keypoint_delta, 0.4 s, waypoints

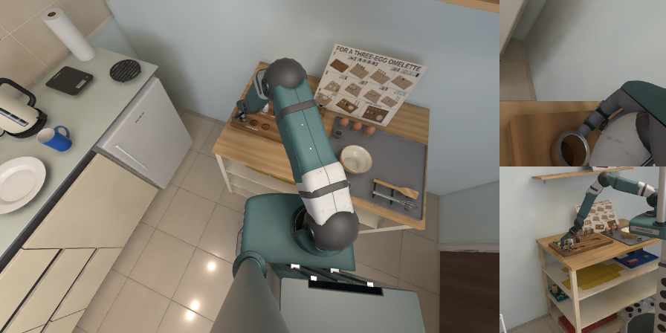R -40 823 637, 0 100 0, -33 0 95, 27, tips 16 17 124, 15 73 125, 7 45 62. Base. Camera 1727, 0 92 39, 100 0 0

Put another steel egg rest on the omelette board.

R518465496505500490500500511t500493500i500510500m500498510 B500500500
